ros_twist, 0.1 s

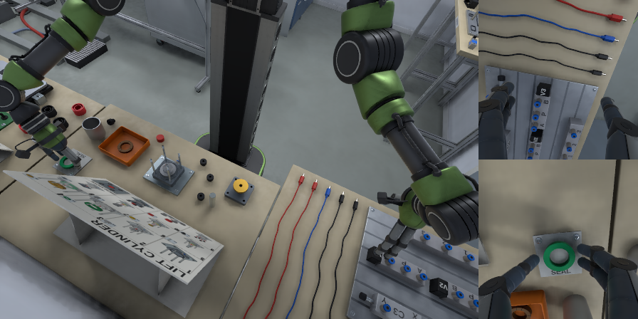R 561 -316 30, 0 -2 -100, -11 -99 2, 57, tips 0 -37 145, 12 36 147, -12 37 147. L 442 593 140, 0 0 -100, -100 0 0, 126, tips 0 75 145, 12 -74 147, -12 -74 147. Base. Camera 807 267 726, -56 -12 -82, -35 93 10

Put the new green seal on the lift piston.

right_twist: {linear: {x: 0.000, y: 0.000, z: 0.000}, angular: {x: 0.00, y: 0.00, z: 0.00}}
right_gripper: {position: 0.058}
right_thumb: {thumb_x: 0.000, thumb_y: 0.000, thumb_z: 0.000}
right_index: {index_x: 0.000, index_y: 0.000, index_z: 0.000}
right_middle: {middle_x: 0.000, middle_y: 0.000, middle_z: 0.000}
left_twist: {linear: {x: 0.000, y: 0.000, z: 0.000}, angular: {x: 0.00, y: 0.00, z: 0.00}}
left_gripper: {position: 0.126}
left_thumb: {thumb_x: 0.000, thumb_y: 0.000, thumb_z: 0.000}
left_index: {index_x: 0.000, index_y: 0.000, index_z: 0.000}
left_middle: {middle_x: 0.000, middle_y: 0.000, middle_z: 0.000}
cmd_vel: {linear: {x: 0.000, y: 0.000}, angular: {z: 0.00}}
